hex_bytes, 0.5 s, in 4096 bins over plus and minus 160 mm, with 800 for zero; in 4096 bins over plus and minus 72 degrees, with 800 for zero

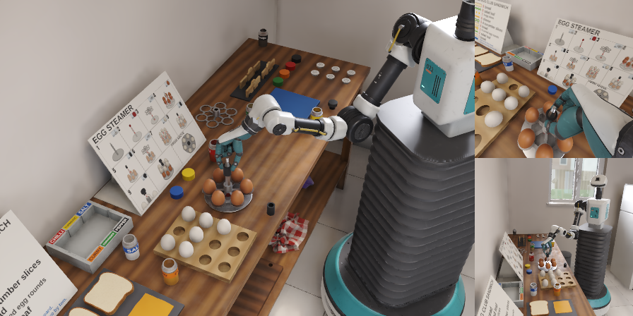R -47 1133 1224, -10 90 -42, -97 1 25, 10, tips 16 28 124, 16 62 125, 7 45 62, -10 43 56, -22 41 51. Base. Camera 1268, -1 67 74, 100 1 0

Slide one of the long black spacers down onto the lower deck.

71D8019CE800800800FFF8008008008008008008008008008008008008008008008007FF7FF
